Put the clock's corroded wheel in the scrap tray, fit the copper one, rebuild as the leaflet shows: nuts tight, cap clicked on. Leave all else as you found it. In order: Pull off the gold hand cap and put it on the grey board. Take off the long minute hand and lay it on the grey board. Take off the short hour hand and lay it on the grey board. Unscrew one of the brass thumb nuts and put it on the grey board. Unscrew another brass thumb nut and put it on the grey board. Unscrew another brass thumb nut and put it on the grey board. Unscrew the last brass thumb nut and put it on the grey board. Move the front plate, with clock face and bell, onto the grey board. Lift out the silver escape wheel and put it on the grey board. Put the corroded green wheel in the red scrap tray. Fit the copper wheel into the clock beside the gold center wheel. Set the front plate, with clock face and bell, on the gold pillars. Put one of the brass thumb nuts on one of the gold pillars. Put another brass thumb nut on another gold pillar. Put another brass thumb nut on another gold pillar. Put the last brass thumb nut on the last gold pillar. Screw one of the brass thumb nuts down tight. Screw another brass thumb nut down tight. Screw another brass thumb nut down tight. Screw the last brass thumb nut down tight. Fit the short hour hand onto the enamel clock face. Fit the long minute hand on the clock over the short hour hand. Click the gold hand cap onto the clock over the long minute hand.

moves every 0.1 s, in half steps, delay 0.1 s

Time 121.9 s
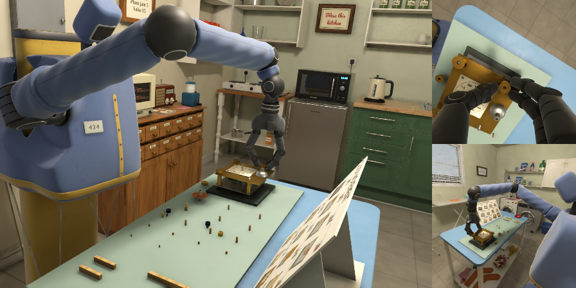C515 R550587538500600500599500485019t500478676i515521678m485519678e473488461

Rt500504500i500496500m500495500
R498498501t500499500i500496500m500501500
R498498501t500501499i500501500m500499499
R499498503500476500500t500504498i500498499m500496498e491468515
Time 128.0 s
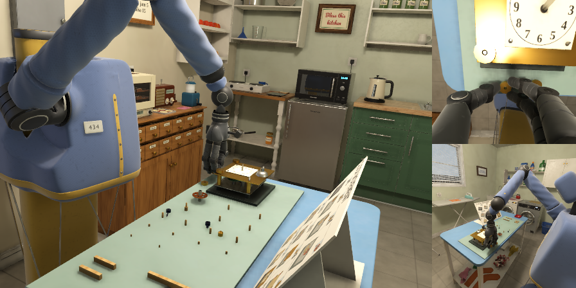C515 R509602551500600500454500411013t500481676i515516677m485516678e455456473

R499518503t500504498i500497499m500496499
R499510503
R499504503
hold
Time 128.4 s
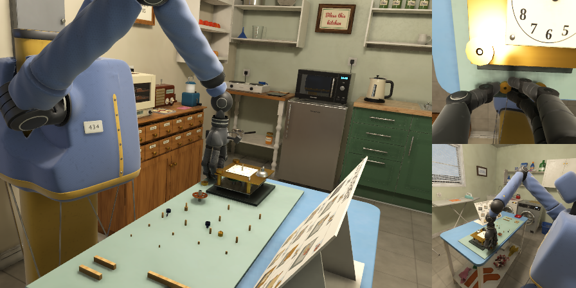C515 R509605551500600500454500411013t500481676i515516677m485516678e458459473

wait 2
Rt500502500i500499500m500498500
Rt500499500i500501500m500501500
Rt500498500i500502500m500502500
Rt500497500i500503500m500503500
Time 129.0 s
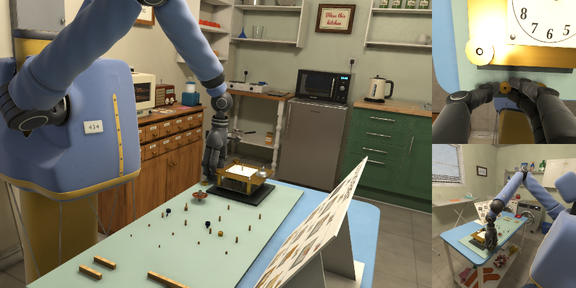C515 R509605551500600500454500411015t500480677i515517678m485517679e458459473

Rt500496500i500504500m500504500
Rt500495500i500506500m500508500
hold
Ri500504501
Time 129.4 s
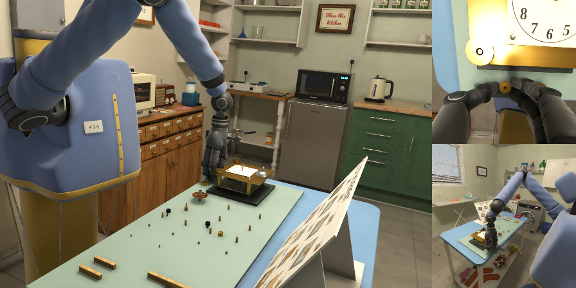C515 R509605551500600500454500411023t500476677i515521678m485521679e458459473

Rt500499500i500502500
hold
R498492501i500501500
R498484501
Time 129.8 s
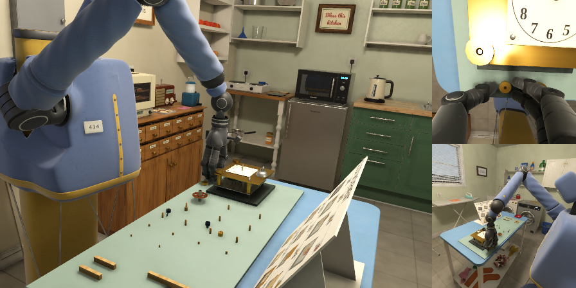C515 R509605551500600500454500411029t500474677i515525678m485526679e458459473

R499468503
R499454503
R501452502
R500462500
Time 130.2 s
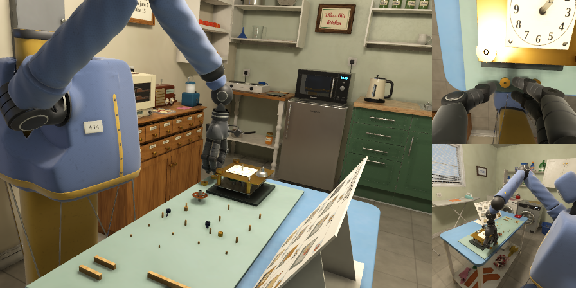C515 R509597551500600500454500411030t500473677i515525678m485526679e453455472

R501472502500506500500
R501476502500518500500
R501478502498536501500e496496498
R501478502497558499500e498502494
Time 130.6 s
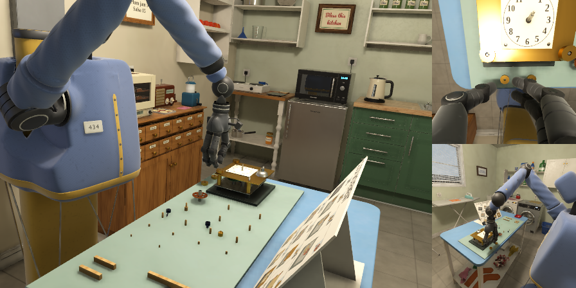C515 R509591551500600500442500419030t500473677i515525678m485526679e451453471

R502480503497576499500e505512485
R502480503500590500500e509520477
R506480501500596500500e511522476
R506480501498598501500e512522478
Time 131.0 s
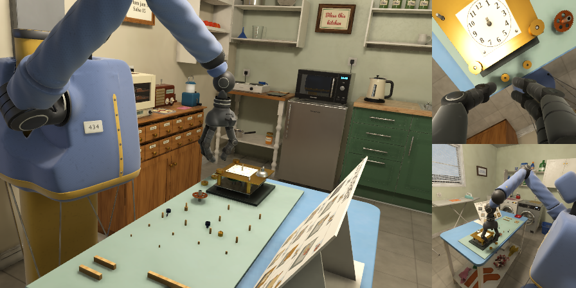C515 R510588551500600500408500461030t500473677i515525678m485526679e452455468

R506480501498598501500e513522483
R507482503497598499500e513522483
R508484502497598499500e514524484
R511482503500596500500e512524485
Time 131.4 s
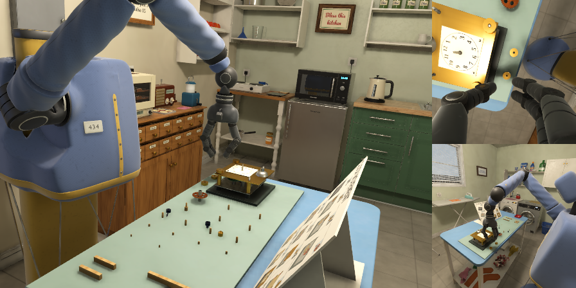C515 R512583551500600500409500542030t500473677i515525678m485526679e455461463

R514484500500596500500e515524486
R514486500498598501500e517526489
R514490500498598501500e518526491
R517490501499600498500e518528491
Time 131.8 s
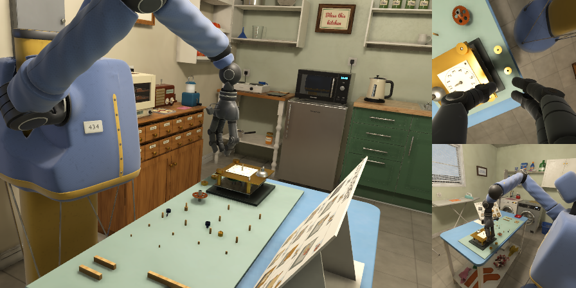C515 R514581550499600501453499588030t500473677i515525678m485526679e457464461

R517490501499598498500e516526492
R517494501498598501500e519530493
R520494502498598501500e520530494
R519496500499598498500e518530495
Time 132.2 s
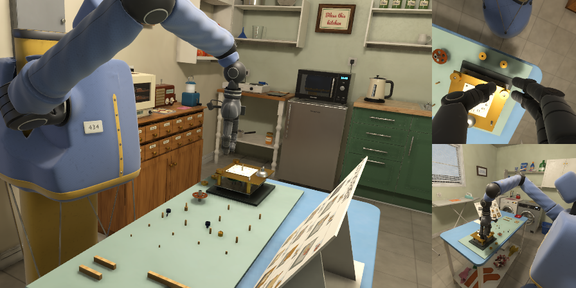C515 R518579550499600501524499597030t500473677i515525678m485526679e460470459

R519498500499596498500e517528494
R517500501500590500500e504500507
R517502501500584500500e489470521
R515500502497578499500e489472521
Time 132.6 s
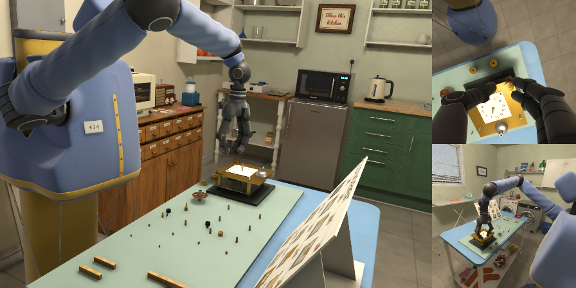C515 R523580549500600501586500552030t500473677i515525678m485526679e462471460

R514500500499562498500e497486514
R516504499500542500500e494484513
R513502499500522500500e492482514
Re496492505
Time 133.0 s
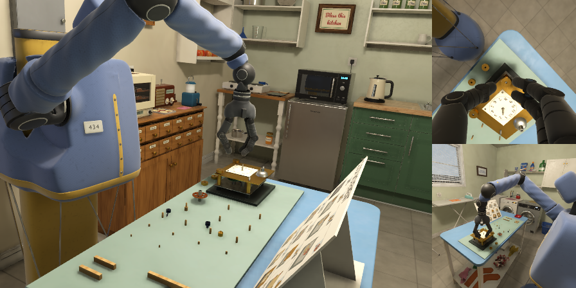C515 R526580549500600500598500521030t500473677i515525678m485526679e461468463

hold
hold
hold
R499498503500502500500
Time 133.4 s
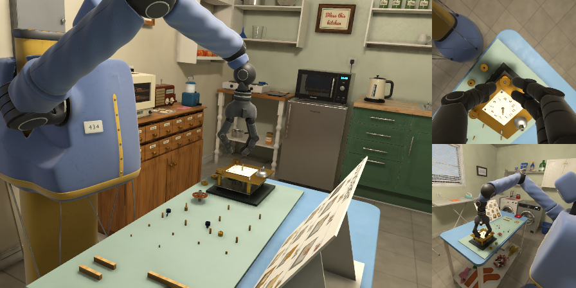C515 R527580549500600500598500520030t500473677i515525678m485526679e460467464

hold
hold
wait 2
R499508503499498498500
R498520504
